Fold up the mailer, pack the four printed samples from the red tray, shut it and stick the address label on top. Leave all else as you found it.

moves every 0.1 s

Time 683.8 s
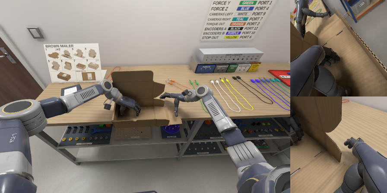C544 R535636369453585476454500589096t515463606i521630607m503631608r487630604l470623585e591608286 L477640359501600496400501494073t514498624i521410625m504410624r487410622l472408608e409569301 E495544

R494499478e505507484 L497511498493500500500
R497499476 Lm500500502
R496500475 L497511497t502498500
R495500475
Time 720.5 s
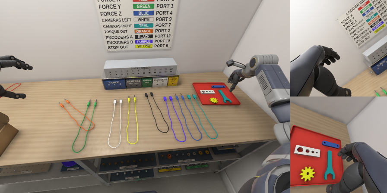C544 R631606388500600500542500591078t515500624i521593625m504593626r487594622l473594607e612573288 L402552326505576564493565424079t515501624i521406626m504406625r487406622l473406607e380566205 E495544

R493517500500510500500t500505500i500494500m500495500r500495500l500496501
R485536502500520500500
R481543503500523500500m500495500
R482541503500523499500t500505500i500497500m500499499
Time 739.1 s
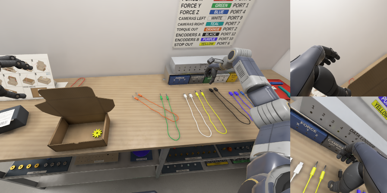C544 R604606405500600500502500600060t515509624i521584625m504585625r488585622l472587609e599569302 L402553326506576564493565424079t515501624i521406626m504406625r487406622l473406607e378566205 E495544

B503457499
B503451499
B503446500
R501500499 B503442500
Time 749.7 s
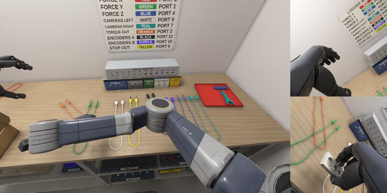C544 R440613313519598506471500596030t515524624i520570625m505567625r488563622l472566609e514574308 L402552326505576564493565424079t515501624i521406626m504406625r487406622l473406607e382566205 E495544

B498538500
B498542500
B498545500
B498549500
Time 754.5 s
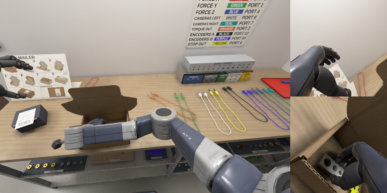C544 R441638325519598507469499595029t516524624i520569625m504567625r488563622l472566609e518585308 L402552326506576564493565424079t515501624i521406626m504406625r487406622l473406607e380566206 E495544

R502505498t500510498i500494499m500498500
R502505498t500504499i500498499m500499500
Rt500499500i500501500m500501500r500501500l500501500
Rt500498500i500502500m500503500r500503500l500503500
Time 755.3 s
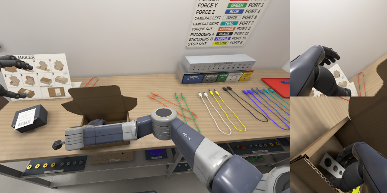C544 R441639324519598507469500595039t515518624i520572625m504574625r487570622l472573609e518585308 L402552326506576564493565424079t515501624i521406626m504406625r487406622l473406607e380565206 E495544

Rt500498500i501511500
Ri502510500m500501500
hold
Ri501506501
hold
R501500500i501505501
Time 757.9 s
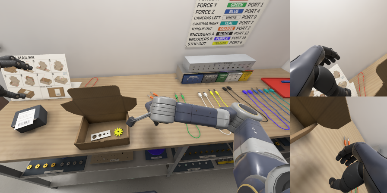C544 R511611331519598506469500595046t515516624i521578626m504578625r487578622l472580609e584582310 L402552326506576564493565424079t515501624i521406626m504406625r487406622l473406607e379566205 E495544

hold
hold
R502499499
Rt500499500i500501500m500499500
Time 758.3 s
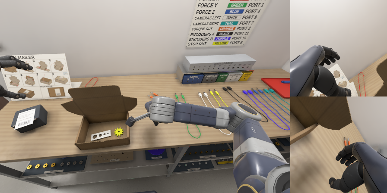C544 R511611331520598506469500595046t515516624i521578626m504578625r487578622l472580609e585582310 L402553326506576564493565424079t515501624i521406626m504406625r487406622l473406607e380566205 E495544

Rt500493501i499508501m500490497r500494498l501498500
Rt500483502i497518501m501475480r501477487l503483497
Rt500477500i495522499m502469461r502466467l506464482
Rt500479498i495518497m502479457r502471453l506462460
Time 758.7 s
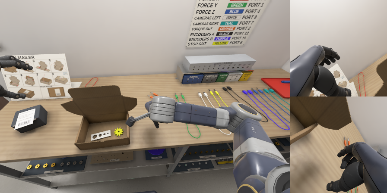C544 R511611331520598506469500595055t515504626i519592627m505558612r488562614l474569608e584582310 L402552326506576564493565424079t515501624i521406626m504406625r487406622l473406607e380566205 E495544

Ri497510497m501491471r502485463l504479455
Rm500499489l501495471
Rm500500496r500500496l500501489
Rm500500498r500501495l500500497
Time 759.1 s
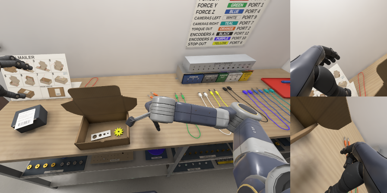C544 R511611331520598506469500595071t515488623i515606624m506544576r490539571l479539562e584582310 L402552326506576564493565424079t515501624i521406626m504406625r487406622l473406607e380566205 E495544

R513500504502505502500t500513501i500492501
R535500512504514505500t500517502i500489502e529505481
R550501517505519507500t500515501i500488501e539508470
R554501519505521507500t500511500i500487500e538510466
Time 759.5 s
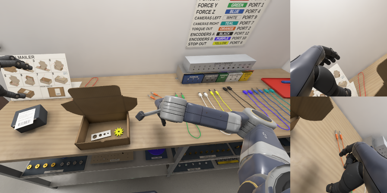C544 R523611336515599508486494599051t515503625i515595625m506544574r490540566l479539560e595584302 L402552326506576564493565424079t515501624i521406626m504406625r487406622l473406607e380566205 E495544

R554500519506522507500t500511500i500488500e532510465
R553500519506522507500t500512500i500488500e528511464
R552501519506521508500t500501500i500499500e522511464
R552501519506521507500t500504499i500495500m500500499r500500499l500501499e518510467
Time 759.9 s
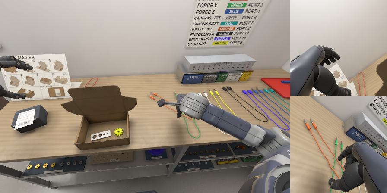C544 R546612345506599513520486597033t515515625i515581625m506544574r490540566l479539560e608589286 L402553326506576564493565424079t515501624i521406626m504406625r487406622l473406607e380566205 E495544

R553500519506522507500t500500499m501500500l500501500e513510471
R552500519506522507500t500503500i500495500e509509475
R552501519506522507500t500499500i500499500l500500501e506509478
R552501519506521507500t500506500i500494500m500500499l500500499e503508482
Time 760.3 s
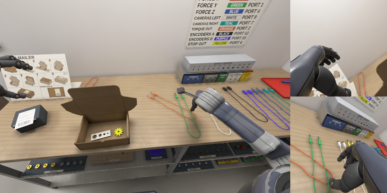C544 R566612353501598519549483586030t515516624i515578625m507543574r490540566l478540559e612593275 L402552326506576564493565424079t515501624i521406626m504406625r487406622l473406607e380566205 E495544

R552501518506521507500t500502500i500497500m499500500r500500501l500499500e502507486
R552500518506522507500t500504500i500495500r499500500e500505492
R551500518506522507500t499500500i500501500r500500501e499504497
R551501519506521507500e498503501
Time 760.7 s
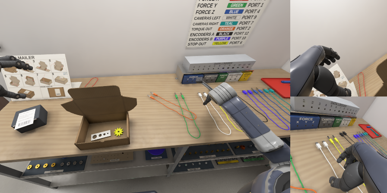C544 R589613362498596527576484563024t515519624i515574625m506543574r490540566l478539560e612596270 L402553326506576564493565424079t515501624i521406626m504406625r487406622l473406607e380566205 E495544

R551501519506521507500t500499500e498501504
R551500518506522507500e498498508
R551500518506522507500e498495512
R551501519506521507500e497494515
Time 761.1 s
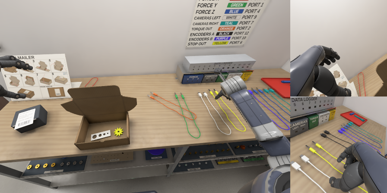C544 R614613372497593537595491530026t515518624i515575626m506543574r490540566l478539560e612595273 L402552326506576564493565424079t515501624i521406626m504406625r487406622l473406607e380566205 E495544

R551500519506521507500e496491519
R550500519506522507500e496487522
R538500514505517505500
R517499506
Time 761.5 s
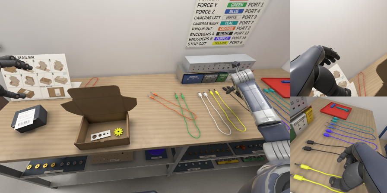C544 R634614380500590544600499502026t515518624i515575626m506543574r490540566l478539560e610590281 L402552326505576564493565424079t515501624i521406626m504406625r487406622l473406607e379566205 E495544

R503498501501502500500
hold
hold
hold
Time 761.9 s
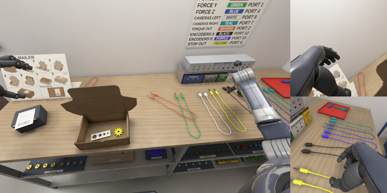C544 R636613381501589545600500498026t515518624i515575626m506543574r490540566l478539560e610590282 L402552326505576564493565424079t515501624i521406626m504406625r487406622l473406607e380566205 E495544

hold
R498499500
hold
R499499499
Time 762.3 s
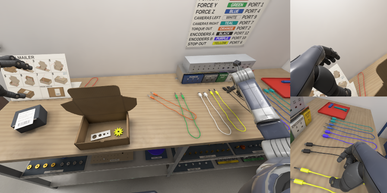C544 R636613381501589545600500498026t515518624i515575626m506543574r490540566l478539560e610590282 L402552326506576564493565424079t515501624i521406626m504406625r487406622l473406607e380566205 E495544

hold
hold
B500499500
B500494500
B501487500
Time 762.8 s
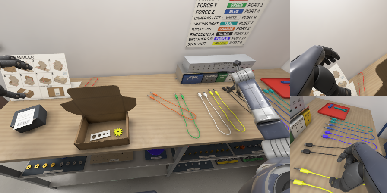C544 R636613381501589545600500498026t515518624i515575626m506543574r490540566l478539560e610590282 L402553326506576564494565424079t515501624i521406626m504406625r487406622l473406607e380566205 E495544

B501481500
B501475500
B501468499
B502462499
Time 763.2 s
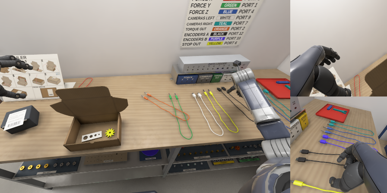C544 R636613381501589545600500498026t515518624i515575626m506543574r490540566l478539560e608590282 L402552326506576564493565424079t515501624i521406626m504406625r487406622l473406607e378566205 E495544

B502457500
B502453500
B502448500
B502444499
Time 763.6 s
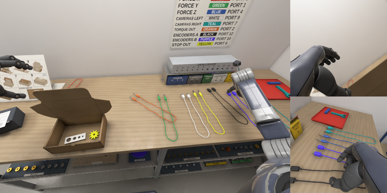C544 R636613381501589545600500498026t515518624i515575626m506543574r490540566l478539560e610590282 L402552326506576564493565424079t515501624i521406626m504406625r487406622l473406607e380566205 E495544

B502440499
B503437499
L502499499 B503434500
B503433500
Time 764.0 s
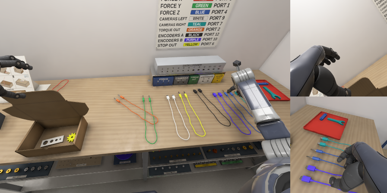C544 R636613381501589545600500498026t515518624i515575626m506543574r490540566l478539560e610590282 L402552326506576564493565424079t515501624i521406626m504406625r487406622l473406607e380566205 E495544

B503432500
B503431499
B503430499
B503431499
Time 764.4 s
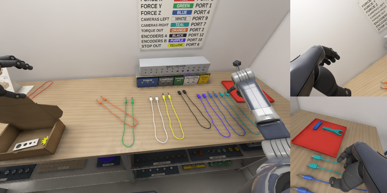C544 R636613381501589545600500498026t515518624i515575626m506543574r490540566l478539560e606590282 L402552326506576564493565424079t515501624i521406626m504406625r487406622l473406607e376566205 E495544

B503433500
B503435500
B502437499
B502440499
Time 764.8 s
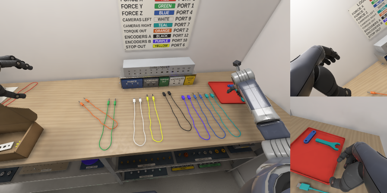C544 R635614381501589545600500498026t515518624i515575626m506543574r490540566l478539560e606590282 L402552326505576564493564424079t515501624i521406626m504406625r487406622l473406607e376566205 E495544

B503443500
B503447500
B502452499
B501457499
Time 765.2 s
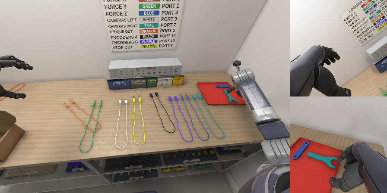C544 R635614381501589545600500498026t515518624i515575626m506543574r490540566l478539560e606590282 L402552326505576564493564424079t515501624i521406626m504406625r487406622l473406607e376566205 E495544

B501463500
B501469500
B501474500
B501480500
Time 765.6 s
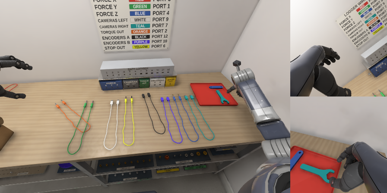C544 R635613381501589545600500498026t515518624i515575626m506543574r490540566l478539560e608590282 L401552326505576564493565424079t515501624i521406626m504406625r487406622l473406607e378566205 E495544

B501487500
B501494500
hold
hold
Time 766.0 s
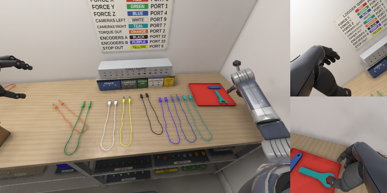C544 R635613381501589545600500498026t515518624i515575626m506543574r490540566l478539560e609590282 L401552326505576564493564424079t515501624i521406626m504406625r487406622l473406607e379566205 E495544

hold
hold
hold
R501514510500499500500
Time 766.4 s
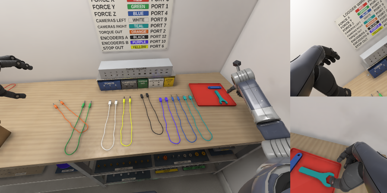C544 R636614382501589546600500498026t515518624i515575626m506543574r490540566l478539560e610590282 L402552326505576564493565424079t515501624i521406626m504406625r487406622l473406607e379566205 E495544

R500527521
R499532525500498500500
R500531524
R500528521501499500500
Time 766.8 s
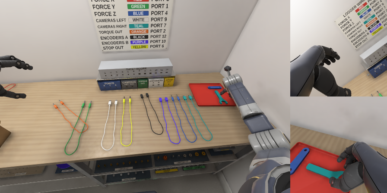C544 R636628392499589545600500501026t515518624i515575626m506543574r490540566l478539560e604591289 L402552326505576564493564424079t515501624i521406626m504406625r487406622l473406607e380565205 E495544

R500525517501499500500
R500520511
R500516506
R500514504
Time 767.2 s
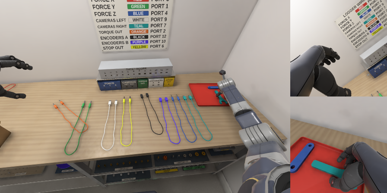C544 R636636397499589545600500502026t515518624i515575626m506543574r490540566l478539560e599591295 L402552326505576564493565424079t515501624i521406626m504406625r487406622l473406607e380566205 E495544

R500513502
R499507501
R500502499
Re501497501
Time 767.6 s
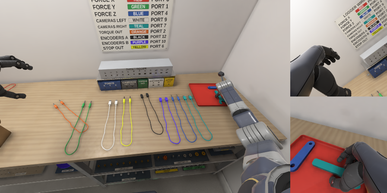C544 R636639398499589546600500502026t516519624i516576625m506543574r490540566l478539560e598591296 L402552326506576564493565424079t515501624i521406626m504406625r487406622l473406607e380566205 E495544

Ri499500500
hold
Rt499504500i499496500
Rt500512500i500488500
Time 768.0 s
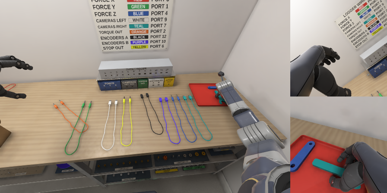C544 R636639398499589546600500502024t515520624i515575626m506543574r490540566l478539560e598591296 L402552326506576564493565424079t515501624i521406626m504406625r487406622l473406607e380566205 E495544

hold
Rt500511500i501486500
Rt499507500i500493499
Rt500504499i501493498m500500499r500500499l501501499
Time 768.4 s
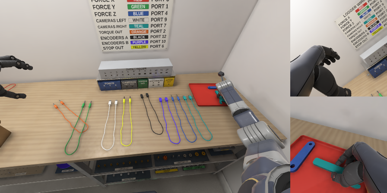C544 R636639398499589546600500502007t516531625i515563626m506543574r490540566l478539560e598590296 L402552326506576564493565424079t515501624i521406626m504406625r487406622l473406607e380566205 E495544

Rt500509497i501488496m500500497r500500497l501501498
Rt500512496i502485495l501501497
Rm500500497r500500497
Rt500513496m500500497r500500497l500500498
Rm500500497r500500497l500500498
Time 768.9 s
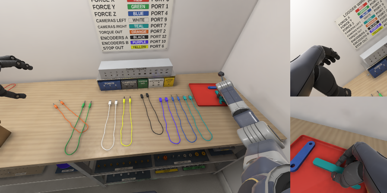C544 R636639398499589546600500502006t516532624i515562625m506544570r490540563l479540556e598591296 L402552326506576564493565424079t515501624i521406626m504406625r487406622l473406607e380566205 E495544

Rm500500497r500500497l500500498
R500501498
R500500498m500500497r500500497l500501498
R500498498
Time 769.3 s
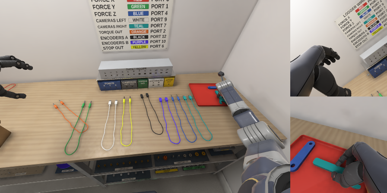C544 R635639398499589546600500502006t516532624i515562625m506544566r490540559l479540553e598591296 L402552326506576564493565424079t515501624i521406626m504406625r487406622l473406607e380566205 E495544

R500489498m500500497r500501497l500501498
R499478499500499500500t500508498i501491498m500500497l500501498
R494467499500496500500t501505499i501494499m500501498
R486461498500493500500m500501500r499502500
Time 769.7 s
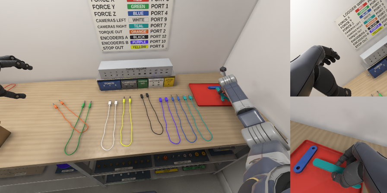C544 R633629398497589545600500506007t515531624i515562626m506544563r490541557l478542551e600589294 L402552326505576564493565424079t515501624i521406626m504406625r487406622l473406607e380566205 E495544

R476455496500489500500l500500501e513493491
R466453495500485500500t500507498i501492498e513493490
R458462493500482500500t500509497i501491497e510497490
R451473492500482500500t501510497i502490497m500500499r500501499l501500499e506502491
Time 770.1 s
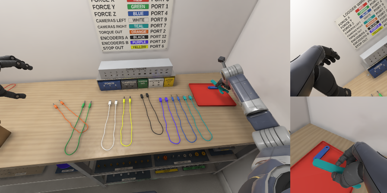C544 R620613396489589544597500525007t515531624i515562626m506545564r490542557l478542552e605587290 L402552326506576564493565424079t515501624i521406626m504406625r487406622l473406607e380566205 E495544

R444485489500482500500t501511497i502488496e502508492
R439495487500482501500t501512497i502487496e499511493
R437499486499482501500t502513496r500500499e497511495
R436500486499482500500e495510499
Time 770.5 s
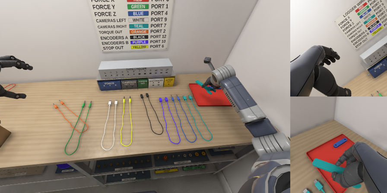C544 R590608390477589539585499552006t515532624i516562625m506545563r490543556l479542551e606591287 L402552326506576564493565424079t515501624i521406626m504406625r487406622l473406607e380566205 E495544

R436500487500482501500e494508501
R436501487500481501500e493507503
R437500486500482500500e492505506
R438500485500482500500t501508498i501491497e490504508
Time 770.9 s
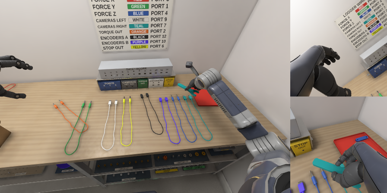C544 R565609385468589532570499571006t516532624i516562626m506545563r490543556l479542551e603594288 L402552326506576564493565424079t515501624i521406626m504406625r487406622l473406607e380566205 E495544

R438500483500483501500t501507498i501492497e489503509
R439500481499484501500t501505499i501494498e489503511
R441500478500485501500m500500501r500500501l500500501e488503511
R443500475500485500500e487503511
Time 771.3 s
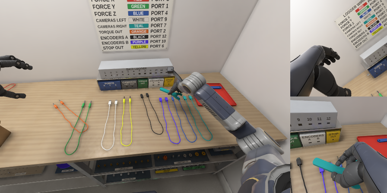C544 R535609375460589522548500588007t516531624i516562625m506545563r490543557l478542551e598596292 L402552326506576564493565424079t515501624i521406626m504406625r487406622l473406607e380566205 E495544

R444500471500486500500e485503511
R444501468500487500500i500495499m500500501e483503512
R445501467500488501500r500499501e481502513
R446501467500488501500e479501515
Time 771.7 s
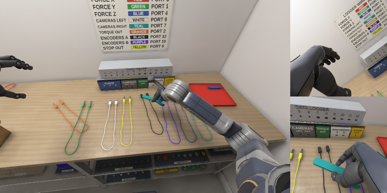C544 R510609361457589514530500595007t516531624i515563626m506545564r490542558l478542552e591597297 L402552326506576564493565424079t515501624i521406626m504406625r487406622l473406607e380566205 E495544

R445501467499488500500t500505498i501493498e476500517
R445501467499488500500t500506498e472498518
R445501467500488500500t500505498e470498517
R446501467500488500500t500507498i501493498e467497517
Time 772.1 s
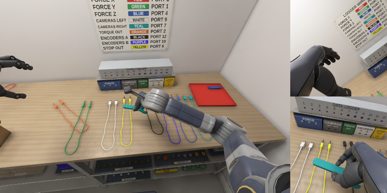C544 R485610346455589505512500599007t516531624i515562625m506545564r490542558l478542552e579596305 L402553326506576564493565424079t515501624i521406626m504406625r487406622l473406607e380566205 E495544

R446500466500488501500t500506499i501494499e464496516
R446500466500487501500t500507498i501493498r500501499e462496513
R445501467500487500500t501508498i501491498m500500499e459495511
R445501467500488500500t501510498i501489497l500500499e457493510
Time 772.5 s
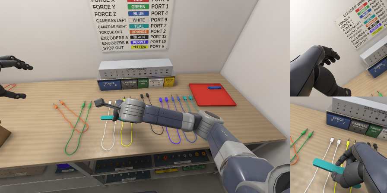C544 R464611333455589498495500600007t515532624i515562625m506545564r490543557l478542552e561594311 L402553326506576564493565424079t515501624i521406626m504406625r487406622l473406607e380566205 E495544

R446501467500488501500t501511497i502488496r500500499e457492507
R446501467500488501500t501513497i502487496e456493503
R446500467500488501500t501513496e454492499
R450500469500489501500i502487496e457492497
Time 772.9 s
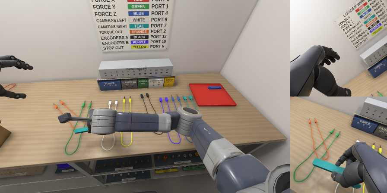C544 R436612317456589488475501597006t515532624i515562626m506545563r490542556l478541551e541591313 L402553326506576564493565424079t515501624i521406626m504406625r487406622l473406607e380565205 E495544

R470500480500493500500t502513496
R491499493m500500499r500501499
Rt502511497i502489497
Rt501506498i501493498
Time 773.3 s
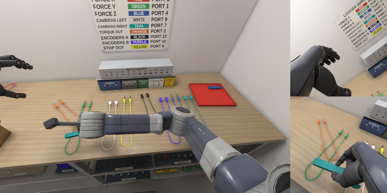C544 R431612314457589486471501596006t516532624i515562626m506545563r490543556l478541551e535589313 L402552326506576564493565424079t515501624i521406626m504406625r487406622l473406607e380565205 E495544

R502499500500500501500t500505498i501494498m500500501r500500501
R501499499m500500502l501500501
Rr500499501 B500501500
Ri501495499r500499501 B500506500
